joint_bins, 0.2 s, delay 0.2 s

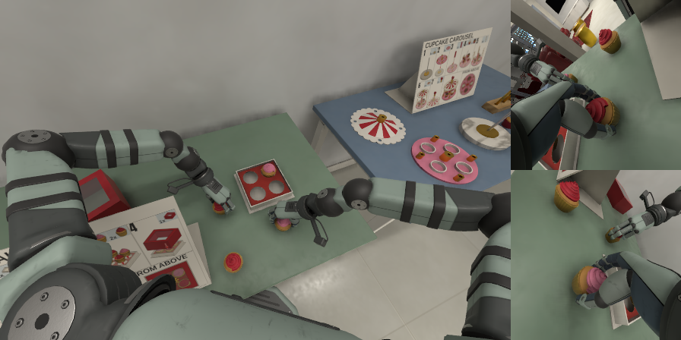R joints 90 33 66 116 32 5 -102, 372 -11 30, 1 -1 -100, 5 100 -1, 49, tips 13 8 105, 20 70 106, 5 70 106, -8 34 56. L joints 97 57 59 108 45 -28 -145, 376 200 32, 0 0 -100, 31 95 0, 50, tips 12 -7 105, 20 -69 106, 5 -70 106, -8 -33 55. Torso joints 781. Base. Head 14 55. Camera 125 19 654, 56 14 -82, 24 -97 0

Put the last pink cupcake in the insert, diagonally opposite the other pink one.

128 128 128 128 128 128 128 99 129 132 128 128 126 128 128 125 127 128 128 127 128 128 128 128 128 128 128 102 128 124 128 128 129 128 128 129 128 128 128 127 128 128 128 128 128 128
